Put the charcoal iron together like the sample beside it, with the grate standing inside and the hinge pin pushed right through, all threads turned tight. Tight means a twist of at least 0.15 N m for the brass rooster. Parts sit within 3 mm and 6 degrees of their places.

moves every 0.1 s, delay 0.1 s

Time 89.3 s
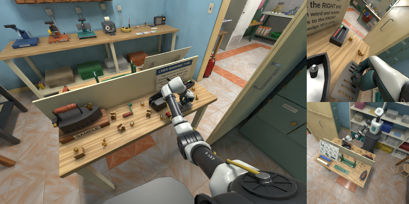C545 R555642394500600500588500547007t515534624i524556625m506556625r490540565l479539559e539615304 E480543

R500483499t500507498i499495499m500497499r500500497l500500497
R500472499r500500497l500500498
R498462500t501508498m499496499r500500497l500500498
R494458500500499500500t501509497i499494498r500500497l501501498
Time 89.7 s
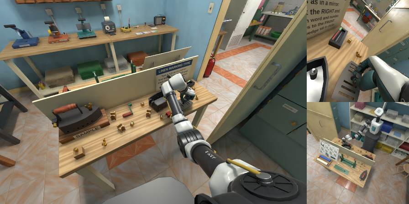C545 R555636394500600500588500547006t515534624i524555626m507556625r490540561l479539556e539614305 E480543

R487458501500498500500t502510497r500500497l501501498
R474463502499497500500m500496498l500501498
R461470505499495500500r500501498l500500498
R452477506500493500500l500501498
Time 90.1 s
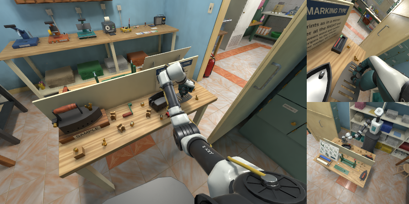C545 R548621395500600500587500550005t515535624i525555626m506556625r490540558l479540553e534608310 E480543

R448480505500492500500
R448482504500492500500r499501499l500501499
R449484503501492500500
R455492502501493500500
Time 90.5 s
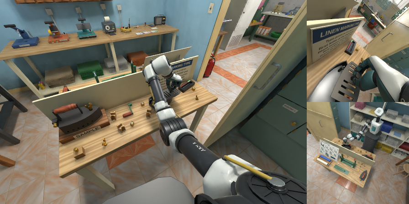C545 R528614398500600499581500559005t515535624i525555626m506556625r490541557l478541552e520602312 E480543

R466504501501494500500i498494498r500501499
R480513500
R491516499
R498511499
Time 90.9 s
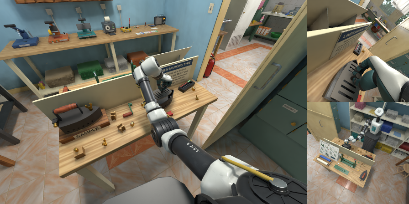C545 R516618399500600500577500564005t515534624i524555626m506556625r490542556l478542551e512601310 E480543

R500505498
R500500498
hold
hold
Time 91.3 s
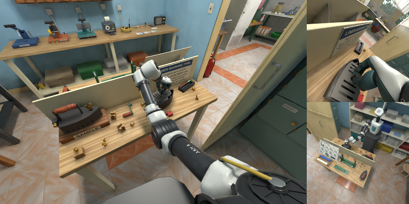C545 R516620399500600500577500564005t515534624i524555626m506556625r490542556l478542551e512602309 E480543

R499498499501499499500
R500499499
R500500498502500498500
R500500498502500498500
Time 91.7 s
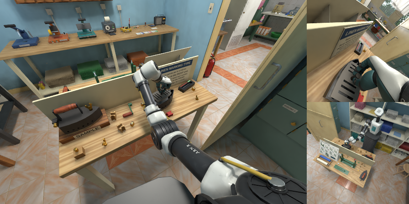C545 R516620399501600501576498565005t515534624i524555626m506556625r490542556l478542551e512602309 E480543

R499501498502500498500
R499503499
R499507499501500499500
R499510498
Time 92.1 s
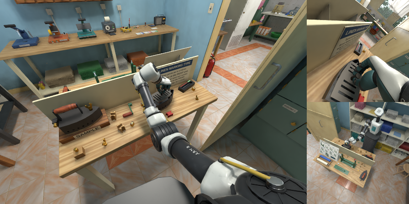C545 R516622399504600503576495564005t515534624i524555626m506556625r490542556l478542551e512603308 E480543

R499510498
R499508499
R499504499
R500501498
